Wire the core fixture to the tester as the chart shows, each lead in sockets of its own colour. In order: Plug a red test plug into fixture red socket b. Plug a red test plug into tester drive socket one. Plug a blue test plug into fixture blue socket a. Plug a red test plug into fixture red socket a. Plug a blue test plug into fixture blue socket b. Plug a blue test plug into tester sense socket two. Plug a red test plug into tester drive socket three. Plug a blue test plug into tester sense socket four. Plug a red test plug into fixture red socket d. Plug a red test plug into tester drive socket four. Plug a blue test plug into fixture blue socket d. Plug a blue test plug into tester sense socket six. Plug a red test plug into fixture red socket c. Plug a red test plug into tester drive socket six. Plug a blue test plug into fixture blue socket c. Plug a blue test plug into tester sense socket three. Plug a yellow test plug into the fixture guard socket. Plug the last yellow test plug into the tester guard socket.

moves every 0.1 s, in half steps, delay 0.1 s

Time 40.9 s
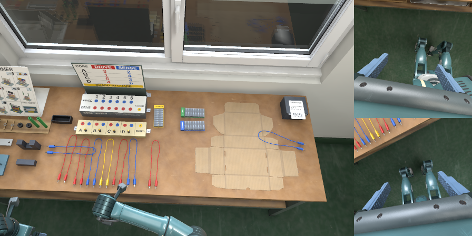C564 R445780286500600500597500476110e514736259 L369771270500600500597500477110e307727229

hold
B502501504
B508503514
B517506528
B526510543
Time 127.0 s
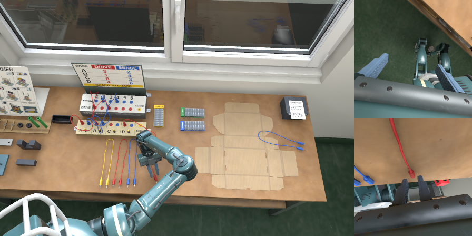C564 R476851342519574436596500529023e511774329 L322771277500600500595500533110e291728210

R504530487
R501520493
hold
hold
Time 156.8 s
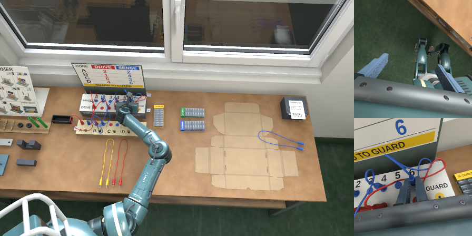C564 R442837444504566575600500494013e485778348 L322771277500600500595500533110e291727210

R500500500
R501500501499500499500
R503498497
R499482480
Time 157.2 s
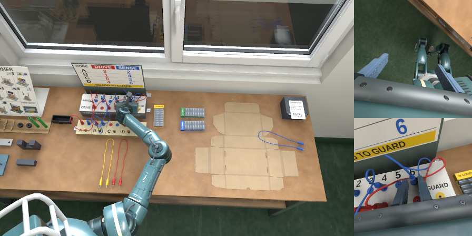C564 R442837444504567574600500495023e485778348 L322771277500600500595500533110e291727210

R499462458
R497442436496500502500e545462476 Le499500499
R496430419489500500500
R495430407470502502500
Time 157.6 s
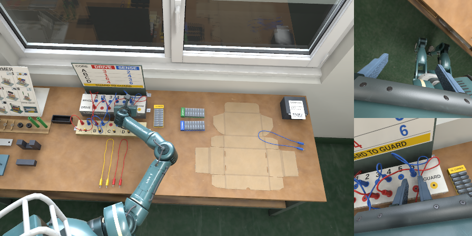C564 R441826431504570572600500495023e494771343 L322771278500600500595500533110e291727210

R491440398453502503500
R484460389444500504500
R477478379441500504500
R474498373441500504500
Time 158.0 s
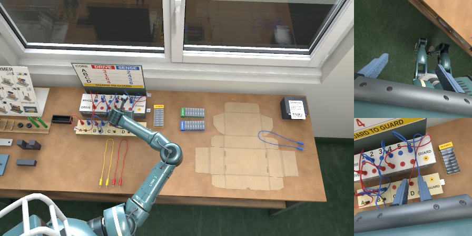C564 R439817412502588547600501494023e497765341 L322771277500600500595500533110e291727210

R472512372439500503500
R472526375441500504500
R470538378441502504500e490506507
R471548379441502504500
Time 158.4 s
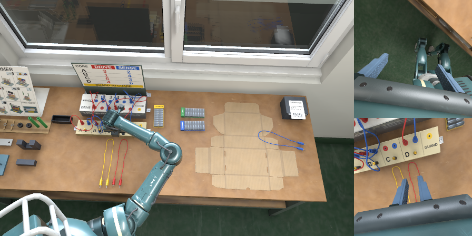C564 R433820385499600508600501493023e497765341 L322771277500600500595500533110e291727210

R471552382441500504500
R474558388441500504500
R474560393441502504500
R480562404444502504500
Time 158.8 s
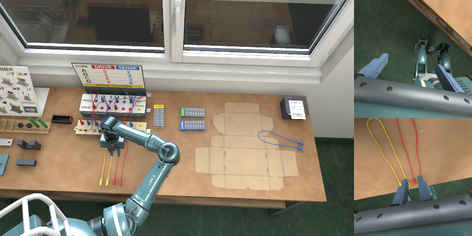C564 R428831361497594466600501492023e495769343 L322771277500600500595500533110e291727210

R484562418449500504500
R490556441460500504500e479538510
R493546461470502502500
R497526480484502502500
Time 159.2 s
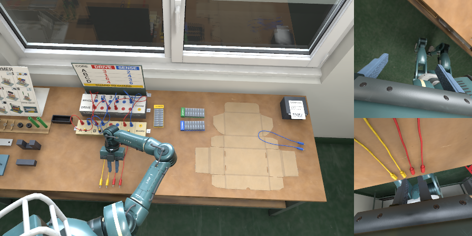C564 R425844346494577437600500491023e491779345 L322771278500600500595500533110e291727210

hold
R500500500500500500500
hold
R500502497
R498510484
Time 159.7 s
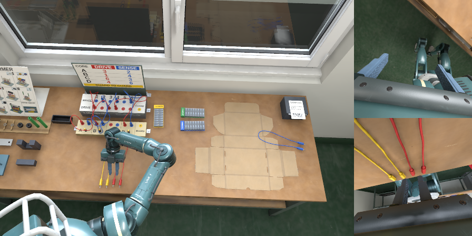C564 R425846344494574433600500491023e490781345 L322771278500600500595500533110e291727210

R498522470
R498528468
R499530472
R499532480
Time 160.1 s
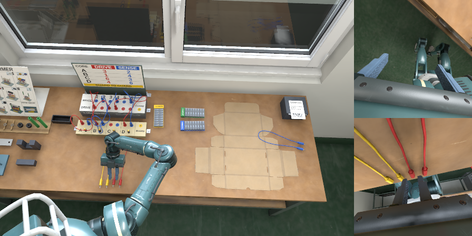C564 R424851338494574434600500491023e491783345 L322771278500600500595500533110e291727210

R500532486
R498520493
hold
hold
